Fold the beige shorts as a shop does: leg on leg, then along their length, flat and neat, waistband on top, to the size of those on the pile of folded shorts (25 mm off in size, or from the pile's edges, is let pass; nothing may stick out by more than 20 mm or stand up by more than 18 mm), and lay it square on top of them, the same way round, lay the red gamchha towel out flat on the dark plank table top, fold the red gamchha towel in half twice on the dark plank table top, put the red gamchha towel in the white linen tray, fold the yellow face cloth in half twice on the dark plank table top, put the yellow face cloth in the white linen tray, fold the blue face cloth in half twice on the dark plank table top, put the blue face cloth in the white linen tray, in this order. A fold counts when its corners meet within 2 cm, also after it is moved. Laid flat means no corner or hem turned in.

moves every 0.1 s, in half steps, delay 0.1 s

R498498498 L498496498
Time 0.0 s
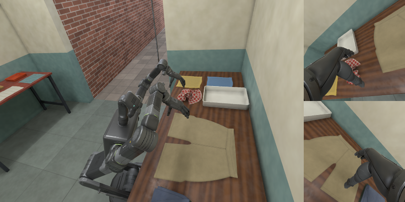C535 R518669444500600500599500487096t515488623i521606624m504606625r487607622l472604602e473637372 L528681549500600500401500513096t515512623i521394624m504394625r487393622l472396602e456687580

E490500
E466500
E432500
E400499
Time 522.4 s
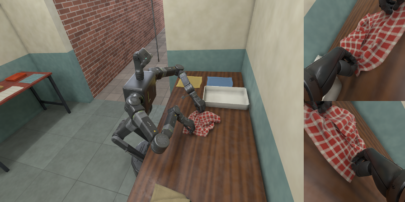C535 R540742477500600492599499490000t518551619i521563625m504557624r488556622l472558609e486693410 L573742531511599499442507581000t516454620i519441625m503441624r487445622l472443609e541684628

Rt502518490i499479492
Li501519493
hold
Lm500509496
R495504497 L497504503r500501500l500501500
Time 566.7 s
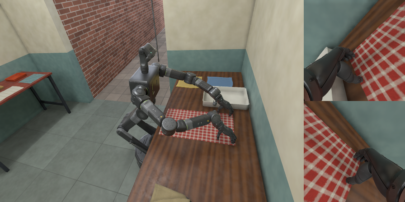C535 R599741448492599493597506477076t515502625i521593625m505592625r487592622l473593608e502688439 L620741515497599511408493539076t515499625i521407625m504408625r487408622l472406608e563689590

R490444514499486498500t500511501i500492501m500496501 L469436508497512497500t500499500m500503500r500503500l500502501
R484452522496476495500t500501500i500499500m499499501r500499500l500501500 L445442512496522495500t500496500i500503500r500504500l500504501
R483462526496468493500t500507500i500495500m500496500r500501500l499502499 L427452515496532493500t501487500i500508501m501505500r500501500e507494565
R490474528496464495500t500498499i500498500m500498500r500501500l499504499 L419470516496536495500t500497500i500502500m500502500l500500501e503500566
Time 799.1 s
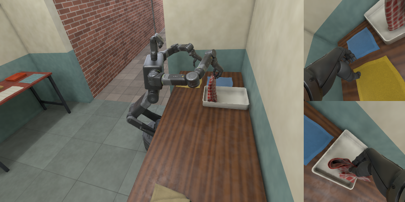C535 R617686578479597507593523470000t518535626i522551626m502547625r488544620l473549609e556656523 L596695659492600505402492520043t515482624i521424626m504424626r487424622l472422609e546663733

R465498510501500506500
R471500507
R477500507
R486500502500500502500
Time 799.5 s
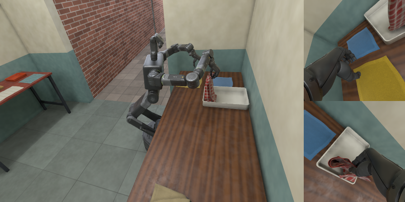C535 R611686580476597508592525470000t518535626i522551626m502547625r488544620l473549609e555657522 L596695659492600505402492520043t515482624i521424626m504424626r487424622l472422609e546663733

hold
R498498498
hold
hold
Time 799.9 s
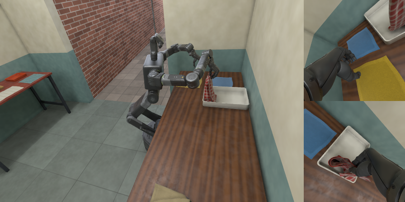C535 R610686580475597508592526470000t518535626i522551626m502547625r488544620l473549609e555657521 L596695659492600505402492520043t515482624i521424626m504424626r487424622l472422609e546663733

hold
hold
hold
hold
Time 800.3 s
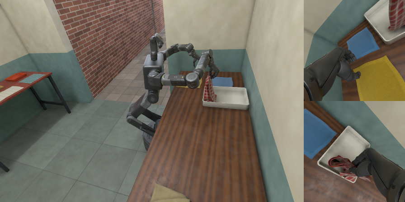C535 R610686580475597508592526470000t518535626i522551626m502547625r488544620l473549609e555657521 L596695659492600505402492520043t515482624i521424626m504424626r487424622l472422609e546663733

hold
R500492498500498498500
R502484498500496496500
R506474497499492494500
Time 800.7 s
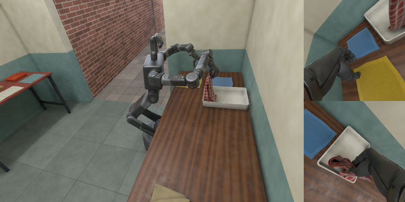C535 R610686580476597508592525471000t518535626i522551626m502547625r488544620l473549609e555657521 L596695659492600505402492520043t515482624i521424626m504424626r487424622l472422609e546663733

R506470495499490492500
R506470495499488492500
R504472496499488492500
R502476498499488494500
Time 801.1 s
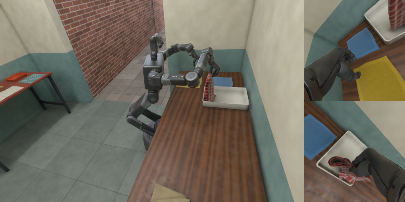C535 R612680580480598505595521477000t518535626i522551626m502547625r488544620l473549609e555655521 L596695659492600505402492520043t515482624i521424626m504424626r487424622l472422609e546663733

R502478498499488494500
R500482498499488494500
R496484498497488494500
R494486499499488494500
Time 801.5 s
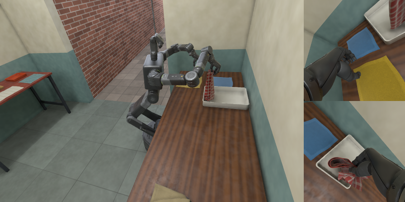C535 R613677579484599503597517485000t518535626i522551626m502547625r488544620l473549609e554653520 L596695659492600505402492520043t515482624i521424626m504424626r487424622l472422609e546663733

R494488501499488494500
R494490501500488496500
R492490501500486496500
R490490499500486496500t502541479
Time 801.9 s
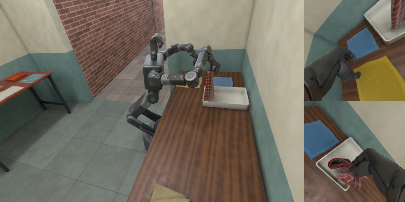C535 R612675580487599501599513493000t518535626i522551626m502547625r488544620l473549609e553653519 L596695659492600505402492520043t515482624i521424626m504424626r487424622l472422609e546663733

R490492499502488496500
R490494501502488498500
R488496503500486498500e493498489
R484498504500486498500
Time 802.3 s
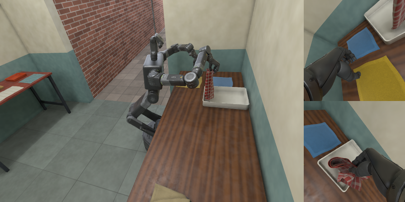C535 R610674580489599500599511502000t518535626i522551626m502547625r488544619l473549609e552653517 L596695659492600505402492520043t515482624i521424626m504424626r487424622l472422609e546663733

R480498504500488496500
R476498505502488498500
R474498505500486498500
R476498505500488500500
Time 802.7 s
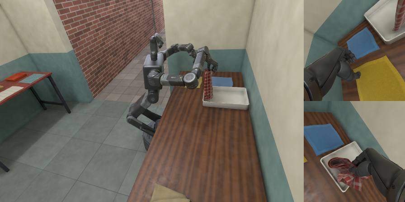C535 R607674581491600499599509511000t518535626i522551626m502547625r488544619l473549609e551653515 L596695659492600505402492520043t515482624i521424626m504424626r487424622l472422609e546663733

R480498504500492500500
R488498501
hold
hold
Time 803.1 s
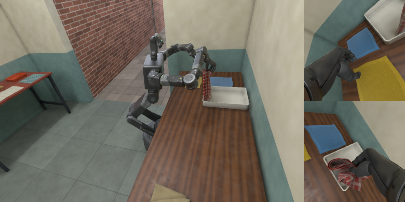C535 R604674582491600499598509516000t518535626i522551626m502547625r488544619l473549609e550654514 L596695659492600505402492520043t515482624i521424626m504424626r487424622l472422609e546663733

hold
hold
hold
hold
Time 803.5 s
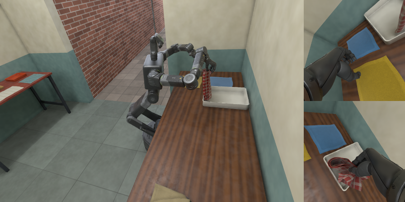C535 R604674582491600499598509515000t518535626i522551626m502547625r488544619l473549609e550654514 L596695659492600505402492520043t515482624i521424626m504424626r487424622l472422609e546663733

hold
hold
hold
hold
